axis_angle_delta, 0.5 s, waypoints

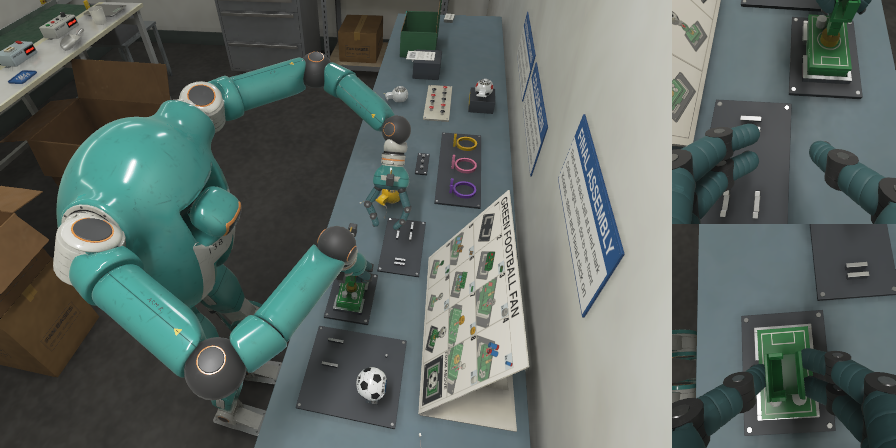R 459 -6 100, -1 43 -90, 100 -1 -1, 20, tips 0 -18 145, 12 19 147, -12 20 146. L 518 168 107, 1 -58 -82, -100 -1 0, 37, tips 0 28 145, 12 -26 147, -12 -27 147. Base. Camera 618 -634 936, -20 67 -72, 97 23 -6

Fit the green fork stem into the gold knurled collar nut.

right position: 0.0 -0.1 -0.7; gripper: 0.5; thumb: 0.0 2.7 -1.4; index: 0.0 -2.2 -0.9; middle: 0.0 -2.0 -0.8
left thumb: 0.0 0.0 0.0; index: 0.0 0.0 0.0; middle: 0.0 0.0 0.0
base: 0.0 0.0 0.0
